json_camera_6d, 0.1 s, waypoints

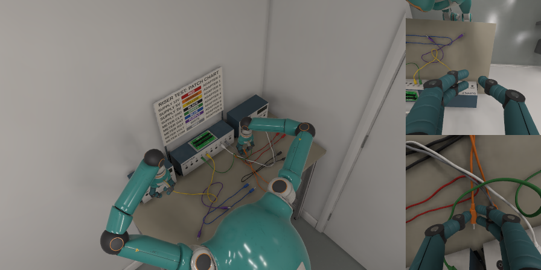R 244 92 1809, 6 65 76, -95 27 -15, 6, tips 0 -12 145, 12 11 146, -12 11 146. L -162 235 1275, 4 64 76, -78 50 -38, 16, tips 0 17 146, 12 -16 147, -12 -16 146. Base. Camera 2305, -8 -67 -74
{"right": {"position": [0.244, 0.092, 1.809], "rotation": [0.306, 0.711, -0.633, -0.950, 0.270, -0.155], "gripper": 0.006, "thumb": [0.000, -0.012, 0.145], "index": [0.012, 0.011, 0.146], "middle": [-0.012, 0.011, 0.146]}, "left": {"position": [-0.162, 0.235, 1.275], "rotation": [0.623, 0.583, -0.522, -0.781, 0.496, -0.379], "gripper": 0.016, "thumb": [0.000, 0.017, 0.146], "index": [0.012, -0.016, 0.147], "middle": [-0.012, -0.016, 0.146]}, "base": [0.000, 0.000, 0.000]}

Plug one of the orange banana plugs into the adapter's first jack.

{"right": {"position": [0.240, 0.074, 1.782], "rotation": [0.301, 0.713, -0.633, -0.952, 0.268, -0.151], "gripper": 0.000, "thumb": [0.000, 0.015, 0.129], "index": [0.012, -0.010, 0.136], "middle": [-0.012, -0.011, 0.135]}, "left": {"position": [-0.162, 0.236, 1.275], "rotation": [0.613, 0.584, -0.533, -0.789, 0.486, -0.376], "gripper": 0.016, "thumb": [0.000, 0.017, 0.145], "index": [0.012, -0.016, 0.147], "middle": [-0.012, -0.015, 0.146]}, "base": [0.000, 0.000, 0.000]}
